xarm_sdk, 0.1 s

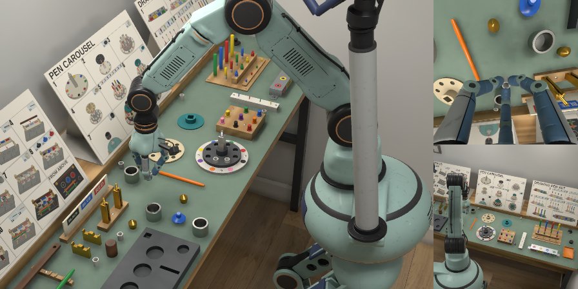R 469 85 74, 1 0 -100, 77 63 0, 10, tips 0 -12 146, 12 6 146, -11 7 146. Base. Camera -34 1311 1187, 20 -77 -61, -97 -25 0
arm.set_servo_cartesian([469.2, 84.6, 74.2, 179.8, 0.3, 129.4])
arm.set_gripper_position(58)
arm.move_thumb(0.0, -12.4, 145.7)
arm.move_index(11.7, 6.2, 145.7)
arm.move_middle(-11.2, 6.5, 146.0)
base.move(0.0, 0.0, 0.0)

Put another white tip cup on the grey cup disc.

arm.set_servo_cartesian([465.2, 80.5, 121.2, 179.8, 0.3, 127.4])
arm.set_gripper_position(0)
arm.move_thumb(0.0, -5.3, 142.0)
arm.move_index(1.3, 0.9, 140.3)
arm.move_middle(-1.4, 0.6, 140.4)
base.move(-0.1, -0.1, 0.0)
